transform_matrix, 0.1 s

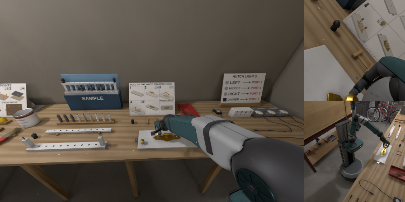R 496 245 908, 0 0 -100, 89 46 0, 10, tips 15 29 124, 15 65 125, 7 45 63. Base. Head 12 31. Camera 28 191 1451, 84 17 -52, 20 -98 0
matrix: -0.461 0.887 0.002 0.496 0.887 0.461 0.002 0.245 0.001 0.002 -1.000 0.908; gripper: 0.010; thumb: 0.015 0.029 0.124; index: 0.015 0.065 0.125; middle: 0.007 0.045 0.063
base: 0.000 0.000 0.000
head: 0.201 0.543

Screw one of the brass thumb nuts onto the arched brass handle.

matrix: -0.461 0.887 0.003 0.496 0.887 0.461 0.002 0.245 0.000 0.003 -1.000 0.904; gripper: 0.000; thumb: 0.016 0.038 0.122; index: 0.016 0.057 0.123; middle: 0.007 0.045 0.062
head: 0.201 0.545
